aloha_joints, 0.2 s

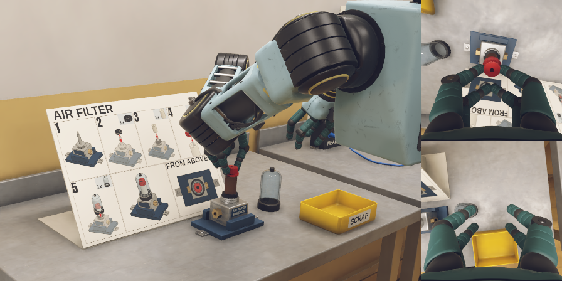R joints 73 63 -88 116 -125 68 -29, 513 -244 176, 43 -1 -90, -2 -100 0, 50, tips 18 -33 131, 19 33 131, -19 33 131, -19 -33 131. L joints 53 3 -53 70 -138 103 153, 513 9 143, 0 0 -100, -24 97 0, 21, tips 18 19 131, 19 -19 131, -19 -7 127, -19 5 127. Torso joints 831. Base. Camera -535 913 585, 75 -61 -27, -62 -78 6
[0.925, 0.044, -0.933, 1.223, -2.403, 1.793, 2.675, 0.19, 0.018, 0.019, 0.131, 0.019, -0.019, 0.131, -0.019, -0.007, 0.127, -0.019, 0.005, 0.127, 1.272, 1.096, -1.532, 2.018, -2.183, 1.185, -0.509, 0.45, 0.018, -0.033, 0.131, 0.019, 0.033, 0.131, -0.019, 0.033, 0.131, -0.019, -0.033, 0.131, 0.831, 0.000, 0.000, 0.000]

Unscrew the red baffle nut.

[0.937, 0.042, -0.947, 1.212, -2.389, 1.786, 2.602, 0.23, 0.018, 0.022, 0.131, 0.019, -0.023, 0.131, -0.019, -0.010, 0.127, -0.019, 0.008, 0.127, 1.272, 1.097, -1.532, 2.017, -2.180, 1.184, -0.511, 0.45, 0.018, -0.034, 0.130, 0.019, 0.033, 0.131, -0.019, 0.033, 0.131, -0.019, -0.033, 0.131, 0.831, 0.000, 0.000, 0.000]
